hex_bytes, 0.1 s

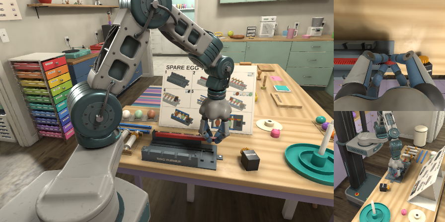R 155 420 618, 0 100 -1, 52 -1 -85, 17, tips 0 -17 157, 17 0 157, 0 19 157, -18 0 157. Base. Camera 493, -2 44 90, 100 4 0

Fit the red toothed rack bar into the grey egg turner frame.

7FF7FB82C800800800FCD800800800800800800800800800800800800800800800
